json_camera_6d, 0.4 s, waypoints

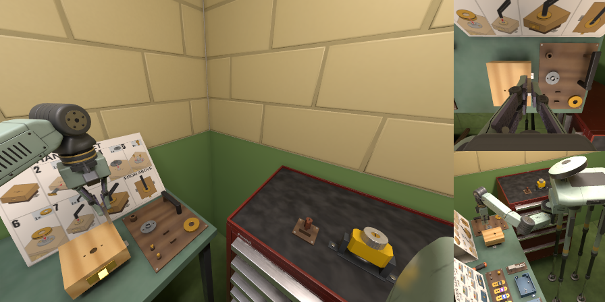R -354 154 430, -1 90 43, 65 -32 69, 7. Base. Camera 475, 0 -91 -42
{"arm": {"position": [-0.354, 0.154, 0.430], "rotation": [-0.760, -0.284, 0.585, 0.650, -0.323, 0.688], "gripper": 0.007}, "base": [0.000, 0.000, 0.000]}

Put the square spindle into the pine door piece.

{"arm": {"position": [-0.356, 0.186, 0.373], "rotation": [-0.760, -0.273, 0.590, 0.650, -0.320, 0.689], "gripper": 0.000}, "base": [0.000, 0.000, 0.000]}
